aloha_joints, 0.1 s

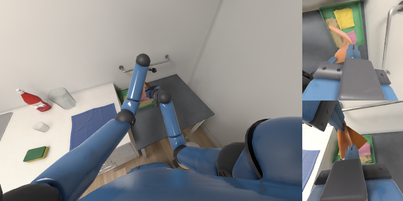R joints -10 10 118 12 -65 -10, 632 -74 1059, 83 34 -44, 38 -93 0, 2. L joints -28 52 74 -20 -107 99, 689 -23 1100, 40 16 -90, 91 -19 37, 4. Torso joints 677. Base. Head -10 52. Camera 104 -13 1596, 60 -11 -79, -17 -98 0
[-0.485, 0.905, 1.289, -0.351, -1.875, 1.735, 0.04, -0.178, 0.174, 2.063, 0.208, -1.134, -0.182, 0.02, 0.677, 0.000, 0.000, 0.000, -0.176, 0.909]

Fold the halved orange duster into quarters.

[-0.486, 0.906, 1.294, -0.351, -1.881, 1.734, 0.00, -0.177, 0.177, 2.066, 0.207, -1.140, -0.181, 0.01, 0.677, 0.000, 0.000, 0.000, -0.176, 0.909]
